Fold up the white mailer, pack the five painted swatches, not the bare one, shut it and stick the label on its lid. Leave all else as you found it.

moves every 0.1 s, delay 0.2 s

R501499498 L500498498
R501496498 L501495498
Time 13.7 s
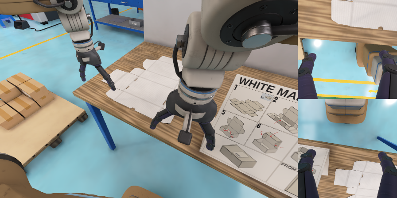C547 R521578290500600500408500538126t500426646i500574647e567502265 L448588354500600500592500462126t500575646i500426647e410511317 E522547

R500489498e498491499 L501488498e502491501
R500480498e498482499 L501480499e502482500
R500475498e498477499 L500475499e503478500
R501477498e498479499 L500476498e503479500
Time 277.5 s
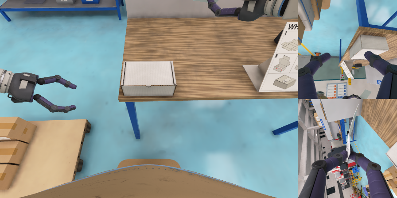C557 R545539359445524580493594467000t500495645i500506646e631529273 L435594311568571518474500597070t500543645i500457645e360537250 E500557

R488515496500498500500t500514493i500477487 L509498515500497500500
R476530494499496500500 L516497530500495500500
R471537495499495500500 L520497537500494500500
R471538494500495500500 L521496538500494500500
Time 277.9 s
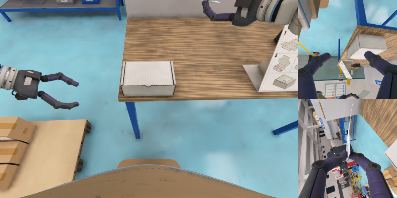C557 R538548357442525578495594465000t500495645i500506646e629533276 L440594320567571521470500595070t500543645i500457645e362538256 E500557

R472537493500496501500 L520495536501493500500
R471537492500495501500 L521495537501493500500
R471537492500495500500e484525513 L521496536501493500500
R472537493499495500500e482523513 L520496537501493501500
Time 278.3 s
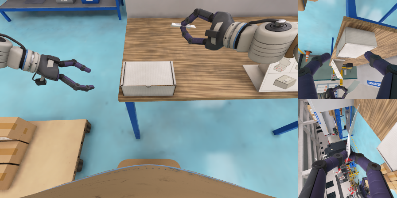C558 R527563355438526574496593464000t500495645i500506646e624543282 L447593334566571526462501593070t500543645i500457645e369539271 E500557

R471538493499495500500e480526512 L521496538501493501500
R471538493499495501500e479528510 L521497537500493500500
R471538493500495501500e477528509 L521496537501493500500
R473535494500496500500 L519496534501494500500
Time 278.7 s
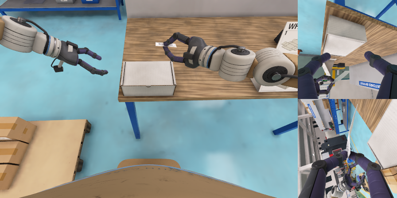C558 R514580352432527569499593463000t500495645i500506646e616554286 L456592351563571532454501589070t500543645i500457645e379539284 E500557

R484520495 L511497520
R495506497
L500498499
hold
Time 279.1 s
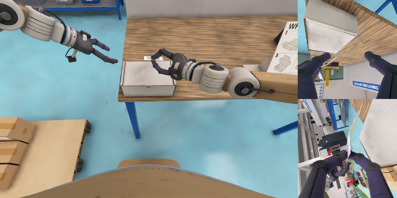C558 R506590351430527566500593463000t500495645i500506646e609561288 L461591361561571536449500586070t500543645i500457645e387538290 E500557

L500499499500499500500
hold
hold
R500498499
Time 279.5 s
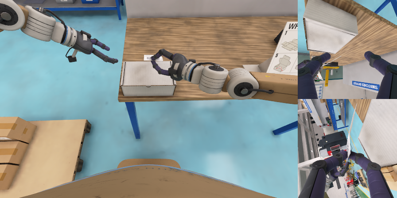C558 R506590351430527566500593463000t500495645i500506646e609561288 L461591361561571536449500586070t500543645i500457645e387538290 E500557

hold
hold
hold
R500506498499499500500 L512500501
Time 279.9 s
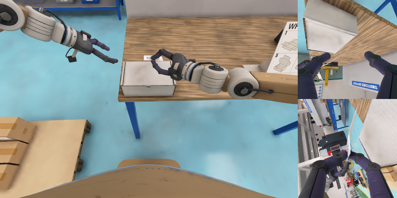C558 R506590351430527566500593463000t500495645i500506646e609561288 L461591361561571536449500586070t500543645i500457645e387538290 E500557

R500514497497498500500 L522502504
R501517496496498500500 L527503505e521498515
R502516496496498500500 L525502504e520500513
R501512495492499500500 L515500501e512500507
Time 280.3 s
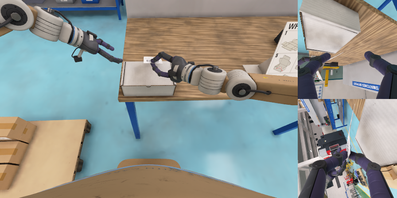C558 R506595350429529564501591459000t500495645i500506646e609562288 L469592363561571536449501586070t500543645i500457645e392538294 E500557

R500509494488500499500 L505499499e505499503
R500507494487500499500 Le503500503
R500506495487500499500 L501499500
R500506496488500499500 L509503502
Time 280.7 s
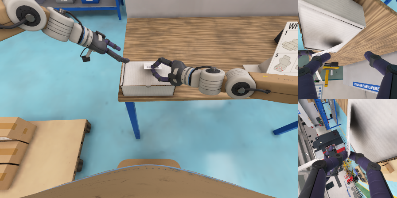C558 R506601348428540557502583444000t500495645i500506646e609561289 L472593363561571536449500586070t500543645i500457645e395538295 E500557

R501505498491500500500 L517506503
R501504498493500500500 L522508504
R500503498493500499500 L522508504
R500504498493500499500 L521508505
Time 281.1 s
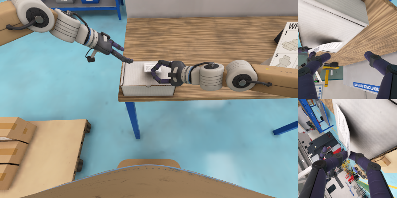C558 R506604347428547551502575434000t500495645i500506646e608558290 L480596366561571536449501586070t500543645i500457645e400540298 E500557

R500504498493500500500 L520508504501500501500
R500504498493500500500 L520510500505500503500
R500504499493500499500 L520510496509500505500
R499504499493499499500 L519509495510499505500
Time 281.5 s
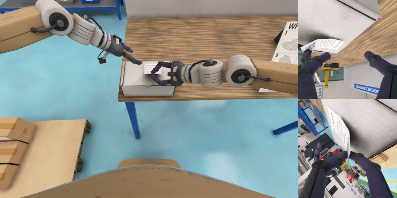C558 R506606347429552547502568427000t500495645i500506646e607557291 L487600367559571538449497586070t500543645i500457645e408542301 E500557

R500503500494500500500 L518510494509499505500
R500501500496500500500 L512510495506500503500
L508509496
L504509497
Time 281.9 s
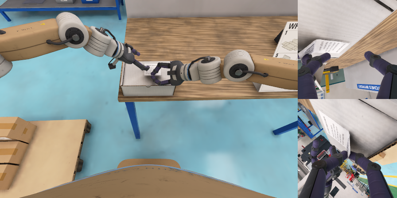C558 R506608347429556542503561421000t500495645i500506646e605556293 L495605366555570547450483585070t500543645i500457645e411546302 E500557

L504509497
R500497499 L505508497
L505508497
L503506497500500501500
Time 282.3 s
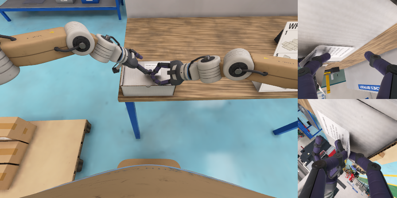C558 R506608347429557541503561421000t500495645i500506646e605556293 L497609365555569547450483585068t500543645i500459645e413548302 E500557

Li500497501
R499497499 L501506498
Li500495501
Rt500509495i500481490 Li500494501
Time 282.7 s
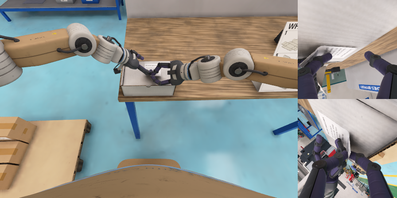C558 R506608347429557542503561421000t500495645i500506646e605556293 L497609365556569546450484585066t500543645i500461645e414549302 E500557

R499496501t500503498i500493497 Li500493501
R499495502t500499500i500501500 Li500492501
R499493503t500496500i500503500 L501505498i500492501
R499494503t500493501i500503499 Li500491501
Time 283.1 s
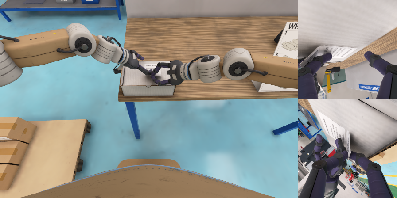C558 R506608348429557541503561421000t500496644i500509647e605556293 L497609365556570546450484585066t500543645i500460645e414549302 E500557

R499495502t500486503i500506499 Li500490501
R499497500t500482504i500506498
R499498495t500481504 Li500489501
R500499490t500495501i500503499
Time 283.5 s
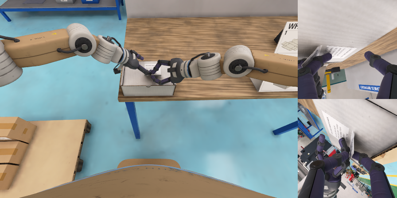C558 R506607349429556542503561421014t500486645i500516647e604555294 L497609365555570546450484585067t500543645i500460644e414549302 E500557

R500498487t500502500i500501499 Li500489502
R500498487t500505500i500500499
R499498486i500499500 Li500494502
R499498486i500498500 Li500497501
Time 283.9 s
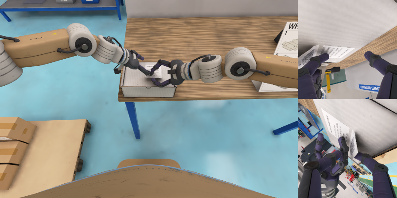C558 R506607345429556542502562421021t500482646i500519646e606556292 L498609365556569546450484585075t500543645i500452645e414549302 E500557

R498498485 Li500500501
R498498486t500503499i500498499 Li500503502
R498498489t500504499i500498499 Li500506502
Li500509502
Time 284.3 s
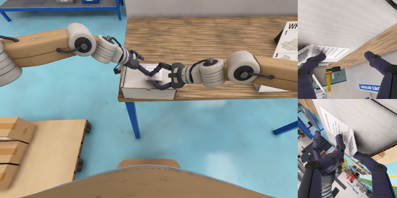C558 R507607342429556543502562422020t500481647i500517647e608556291 L498609364556569545450485586080t500543645i500447645e413549302 E500557

Rt500505498i500498498 Li500511502
Rt500503499 Li500513502
Rt500500499 Li500514502
R498497496498499500500t500498500 Li500515502
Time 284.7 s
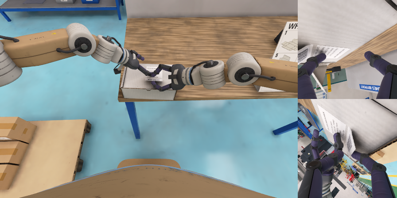C558 R506607341429556542502562421013t500485645i500515646e608556291 L498609364556570545451485586078t500543645i500449645e414549302 E500557

R500499500492500499500t500498501i500501501 Li500515501
R500501503485500499500 Li500515501
R500502504482500500500
R499501503482500500500 Li500512500
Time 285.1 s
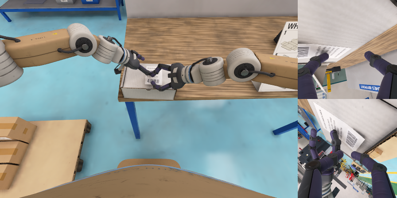C557 R506607341429561535503552415016t500484646i500516646e605554294 L498609365556569545450485585071t500544645i500456646e414549303 E500557

R500500502481500499500
R500500502481500499500e481487512
R499501503481499499500
R499501502482499499500 Li500507500
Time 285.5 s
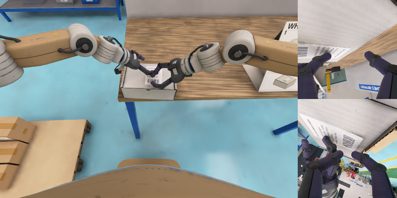C557 R506608342429568517503527404016t500484646i500516647e599550298 L498609365556569545450485585067t500544645i500460645e414549302 E500557

R500501502482500499500
R500501501483500499500 Li500506500
R499499500489500500500 Li500505500
Li500504501
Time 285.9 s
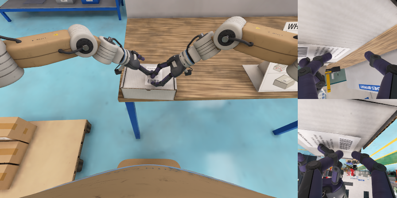C557 R506609343429571496503498400016t500484646i500516647e590547301 L498610365556569546450485585067t500544645i500460645e414549302 E500557

hold
Li500504501
Li500503501
hold
R499499499 Li500502501
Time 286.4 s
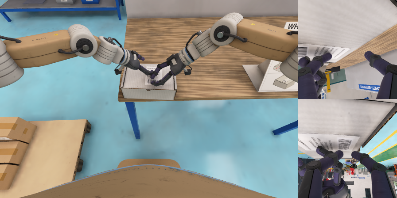C557 R506609342429571495503496400016t500484646i500516647e588546302 L498610365556569546450484585067t500544645i500460645e414549302 E500557

R499500498
Li500501501
hold
Li500500501
hold
L495499500i500500501
